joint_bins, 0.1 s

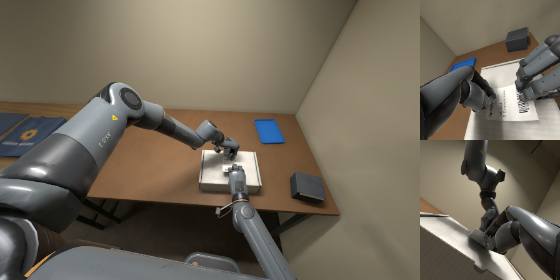R joints -18 12 -36 110 88 23 -88, 495 -32 122, 78 13 -61, 60 10 79, 0, tips 18 37 123, 24 49 124, 6 49 124, -13 48 121. L joints 87 29 -131 74 25 16 88, 575 -27 108, -18 -9 -98, -52 86 1, 0, tips 14 -43 122, 24 -49 124, 6 -45 64, -14 -43 56. Torso joints 834. Base. Head 9 49. Camera 128 12 746, 65 10 -75, 15 -99 0

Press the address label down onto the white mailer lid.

128 128 128 128 128 128 128 0 128 128 128 128 128 128 128 128 128 128 128 128 128 129 128 129 128 127 128 0 128 127 128 128 128 128 128 128 128 128 128 128 128 128 128 128 128 128
